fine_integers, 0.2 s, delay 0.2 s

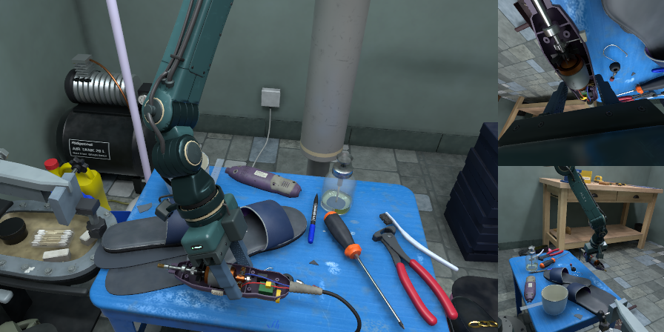R 531 -136 102, 19 41 -89, -98 12 -16, 53. Camera 894 -66 624, -77 -12 -63, -15 99 0
53115,-13592,10211,-18232,19889,2447,5272

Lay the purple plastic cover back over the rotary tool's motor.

52674,-13588,10361,-18223,19868,2438,4270
